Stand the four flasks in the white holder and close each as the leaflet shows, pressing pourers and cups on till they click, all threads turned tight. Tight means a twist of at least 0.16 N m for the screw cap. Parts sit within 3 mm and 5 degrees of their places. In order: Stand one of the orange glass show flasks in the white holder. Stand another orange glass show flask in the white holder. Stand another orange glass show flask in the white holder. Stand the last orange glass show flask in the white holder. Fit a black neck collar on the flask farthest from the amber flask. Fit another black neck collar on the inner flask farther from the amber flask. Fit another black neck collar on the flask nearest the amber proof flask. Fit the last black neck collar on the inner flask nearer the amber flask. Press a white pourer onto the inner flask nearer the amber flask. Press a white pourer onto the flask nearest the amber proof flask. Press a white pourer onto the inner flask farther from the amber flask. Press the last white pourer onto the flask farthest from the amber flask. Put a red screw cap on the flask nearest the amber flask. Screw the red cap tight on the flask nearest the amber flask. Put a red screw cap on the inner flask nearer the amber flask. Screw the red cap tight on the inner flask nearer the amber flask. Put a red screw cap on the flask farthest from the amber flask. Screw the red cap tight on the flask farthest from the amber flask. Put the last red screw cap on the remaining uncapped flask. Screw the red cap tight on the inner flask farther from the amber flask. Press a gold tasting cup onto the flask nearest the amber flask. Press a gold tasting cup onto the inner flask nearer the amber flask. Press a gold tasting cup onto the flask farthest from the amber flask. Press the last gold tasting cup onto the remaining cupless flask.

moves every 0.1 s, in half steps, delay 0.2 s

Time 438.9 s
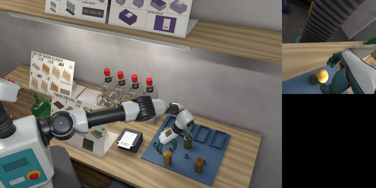C540 R510802487500600500402500479057t515511624i524582625m506582625r490540566l479539559e482702465

R495540499
R492536498
R493526500
R493512500
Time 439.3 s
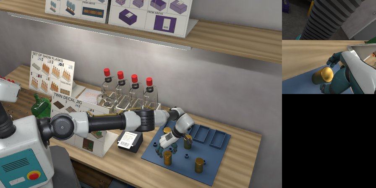C540 R510810487499600500402499479057t515511624i524582625m506582625r490540566l479539559e482713459

hold
hold
hold
hold
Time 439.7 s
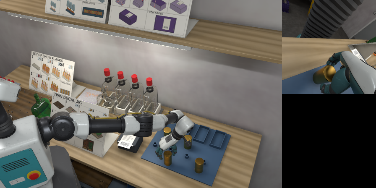C540 R509814487500600500402500479057t515511624i524582625m506582625r490540566l479539559e480719459

R493494497t500506500i500495500m500495500
hold
R495496499i500495500m500495500
Rt500504500i500495500m500495500
Rt500504500m500495500
R492494498i500496500m500495500
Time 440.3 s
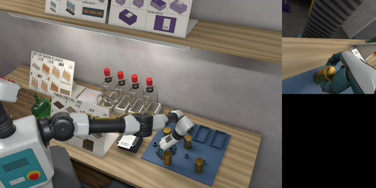C540 R510814487500600500402500479047t515516624i524578625m506578625r490540566l479539559e480719459

Rt500498500i500496500m500501500
R493490497t500501500i500501500m500499500
R495474499t501516498i499495499m500493498r500500499l500501499
R494454501t502531492i498488497m500485495r500500497l500500498
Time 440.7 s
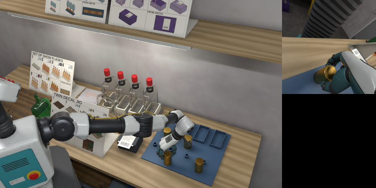C540 R510814487500600500402500479042t515517624i524573625m506574625r490540566l479539559e480720459

R485438518500502500500t503539487i498480495m499481493l501500497
R474432539500506500500t503537487r500500497l501500497
R462436565500512500500t503537487i498479495m499479493r500500497
R455442585500516500500l500500498
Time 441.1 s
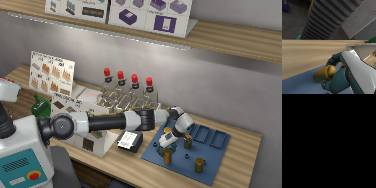C540 R509808488500600500402500480038t515521624i524573625m506574625r490540563l479539557e482710460

R449448594500518500500r500500497l500500498
R449450594501518502500t504538486l500501498
R447448590501520502500
R445446591500522500500r500501498l500501498
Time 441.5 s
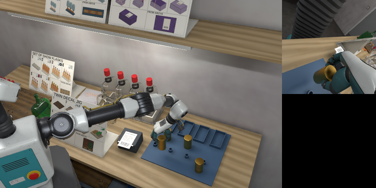C540 R502797504500600500401500489037t515520624i524572625m505573625r490540560l479539555e481698470

R443446588500524500500
R441446589502526499500
R441446584502526499500r500501499l500501499
R440446583500526500500
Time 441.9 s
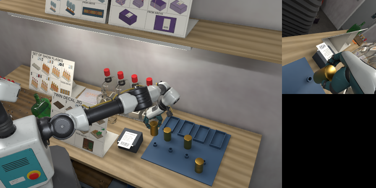C540 R490787526500600499400500506037t515520624i524572625m505573625r490541558l479540552e479693474

R437444582500526500500
R436444580503528501500i497480494r499501499
R439444576502530499500
R436444576500532500500
